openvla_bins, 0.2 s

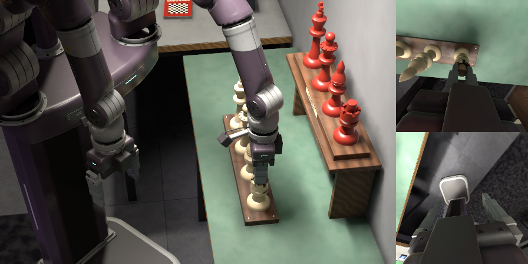R -178 118 1321, 2 75 66, -64 52 -57, 94. L 147 101 1450, 2 75 66, 3 66 -75, 21. Base. Camera 1163, -2 -75 -66

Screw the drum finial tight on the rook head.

128 128 128 128 128 128 255 128 128 128 130 191 182 0 128 128 128
